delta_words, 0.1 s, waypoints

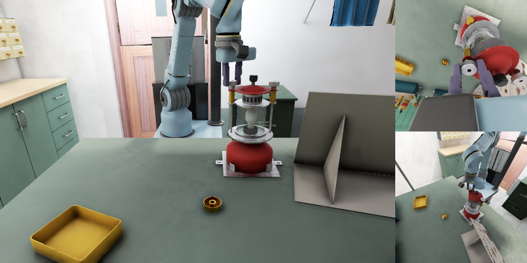R 79 145 695, 1 100 -1, 89 0 45, 27. Base. Camera 405, -1 39 92, 100 3 0

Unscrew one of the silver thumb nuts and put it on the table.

R right 5 near 4 ccw 29 close 10 B500500500
